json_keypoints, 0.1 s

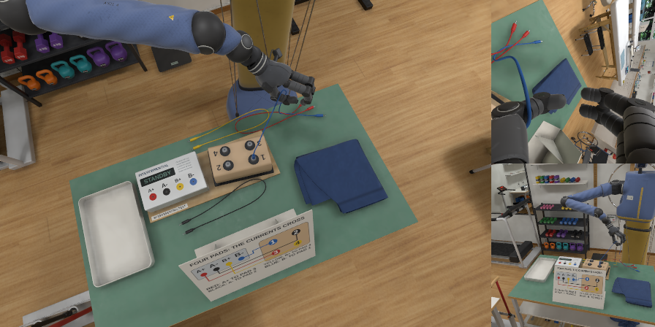R 615 25 326, 27 69 -67, 32 60 74, 22, tips 0 -23 159, 15 21 160, -15 21 160. Base. Camera 1032 -166 1047, -30 0 -95, 9 100 -3
{"arm": {"points": [583.5, -57.9, 406.8, 608.8, 12.5, 310.7, 622.1, 37.3, 341.3], "thumb": [0.0, -22.7, 158.6], "index": [15.2, 21.4, 159.8], "middle": [-15.2, 21.2, 159.9]}, "base": [0.0, 0.0, 0.000]}

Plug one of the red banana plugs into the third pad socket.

{"arm": {"points": [566.9, -13.3, 417.1, 589.7, 45.0, 312.8, 593.4, 76.1, 338.9], "thumb": [0.0, -22.1, 158.5], "index": [15.2, 21.3, 159.9], "middle": [-15.2, 21.0, 159.8]}, "base": [0.0, -0.1, 0.000]}
